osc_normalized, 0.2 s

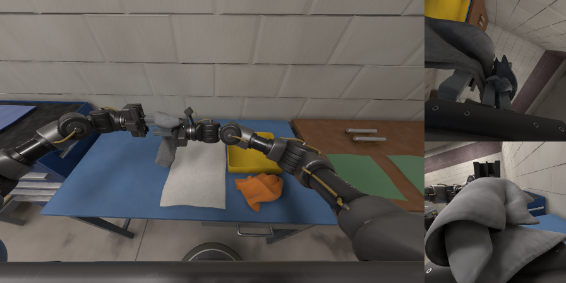R 519 213 1137, 0 100 0, 100 0 0, 0. L 518 170 1192, -1 -100 0, 18 0 98, 4. Base. Head 0 48. Camera 130 0 1515, 67 0 -74, 0 -100 0

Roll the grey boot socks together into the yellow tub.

[0.188, -0.004, 0.112, 0.000, 0.000, 0.000, 1.00, 0.000, 0.000, 0.000, 0.000, 0.000, 0.000, 0.96, 0.000, 0.000, 0.000, 0.000, 0.000]
